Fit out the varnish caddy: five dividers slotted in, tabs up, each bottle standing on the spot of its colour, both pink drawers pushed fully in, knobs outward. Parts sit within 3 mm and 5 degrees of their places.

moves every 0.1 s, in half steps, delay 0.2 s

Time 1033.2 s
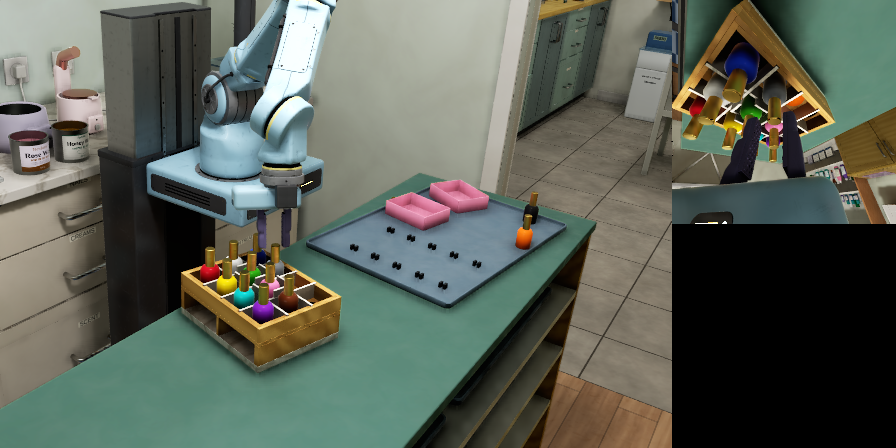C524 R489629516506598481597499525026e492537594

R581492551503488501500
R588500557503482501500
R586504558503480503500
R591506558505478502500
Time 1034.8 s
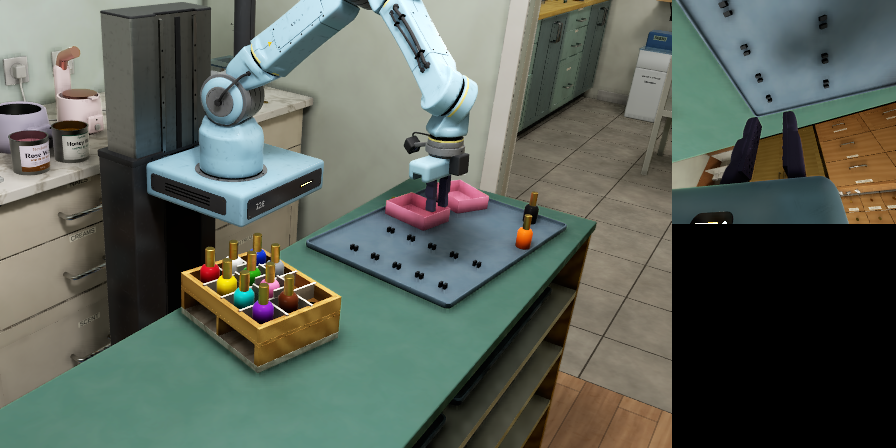C524 R563628564505600496566500575026e518538624

R588506557503478503500
R589506559503478503500e541538522
R586504558502478504500e541542522
R586504558502478504500e539546517
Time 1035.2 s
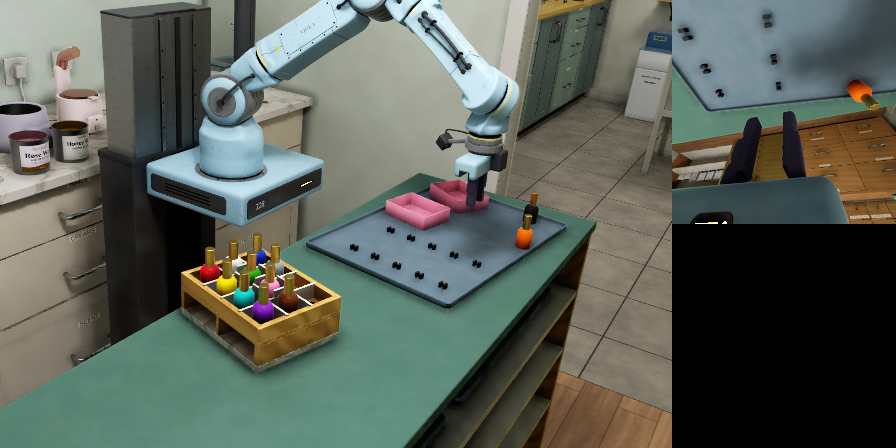C524 R579628575503600498554500584026e524543627

R588504557502480504500e539552512
R587504555503482501500e541558511
R579510550503486501500e538560508
R561522538
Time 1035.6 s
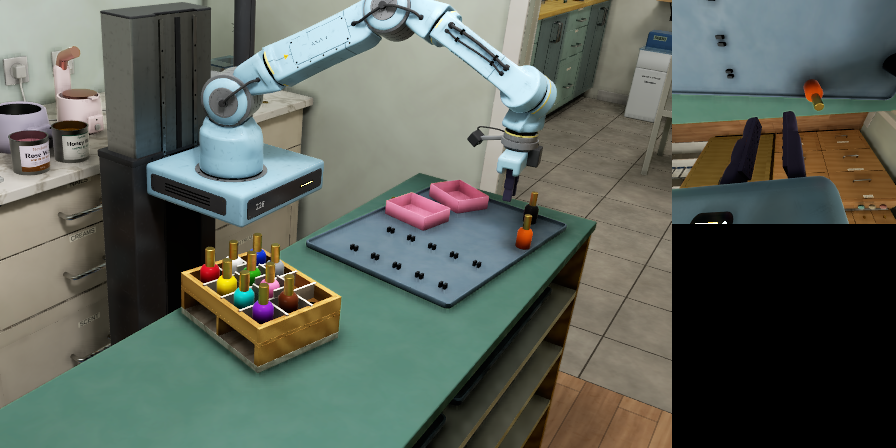C524 R600629589501600500539500592026e535556632

R538528524500498500500
R518528512
R503518503
hold
